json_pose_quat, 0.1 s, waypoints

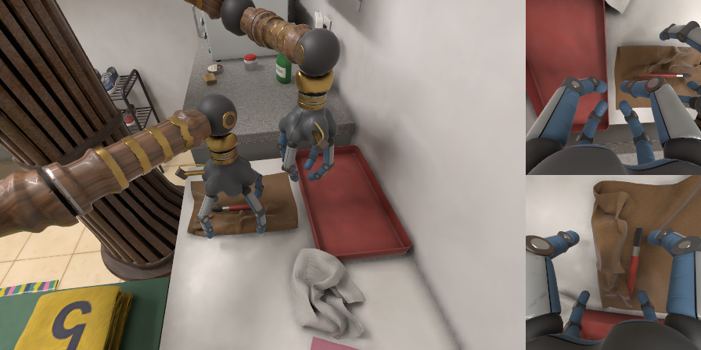R 612 -126 869, 6 -13 -99, 37 92 -10, 160, tips 0 -90 179, 90 0 179, 0 90 179, -90 0 178. L 761 -1 953, 0 -14 -99, -35 -93 14, 40, tips 0 30 179, 30 0 179, 0 -30 178, -29 0 179. Base. Camera 834 -444 1419, -26 62 -74, 94 33 -5
{"right": {"position": [0.612, -0.126, 0.869], "rotation": [0.042, 0.185, 0.980, -0.058], "gripper": 0.160, "thumb": [0.000, -0.090, 0.179], "index": [0.090, 0.000, 0.179], "middle": [0.000, 0.090, 0.179], "ring": [-0.090, 0.000, 0.178]}, "left": {"position": [0.761, -0.001, 0.953], "rotation": [0.072, 0.982, -0.176, 0.011], "gripper": 0.040, "thumb": [0.000, 0.030, 0.179], "index": [0.030, 0.000, 0.179], "middle": [0.000, -0.030, 0.178], "ring": [-0.029, 0.000, 0.179]}, "base": [0.000, 0.000, 0.000]}

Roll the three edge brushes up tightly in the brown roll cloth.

{"right": {"position": [0.612, -0.124, 0.853], "rotation": [0.039, 0.192, 0.979, -0.057], "thumb": [0.000, -0.089, 0.179], "index": [0.089, 0.000, 0.179], "middle": [0.000, 0.090, 0.178], "ring": [-0.089, 0.000, 0.179]}, "left": {"position": [0.761, -0.002, 0.953], "rotation": [0.075, 0.981, -0.177, 0.014], "middle": [0.000, -0.030, 0.179]}}
